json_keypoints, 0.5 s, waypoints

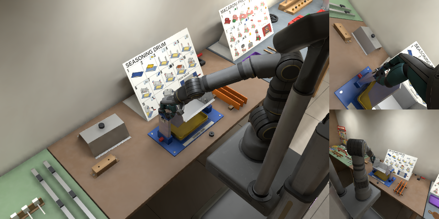R 376 199 188, -2 0 -100, 98 18 -2, 8, tips 13 25 104, 13 55 105, 6 37 54. Base. Camera -241 804 1116, 50 -48 -72, -69 -72 -1
{"arm": {"points": [377.5, 199.6, 307.9, 361.9, 196.9, 188.2, 389.5, 201.9, 187.7], "thumb": [12.9, 25.4, 104.0], "index": [13.3, 55.0, 105.3], "middle": [5.6, 37.2, 53.6]}, "base": [0.0, 0.0, 0.000]}

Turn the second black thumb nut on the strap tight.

{"arm": {"points": [376.8, 199.9, 307.3, 372.6, 208.9, 187.3, 381.6, 191.1, 187.4], "thumb": [15.2, 38.0, 100.2], "index": [15.1, 42.3, 101.8], "middle": [5.6, 36.7, 53.9]}}
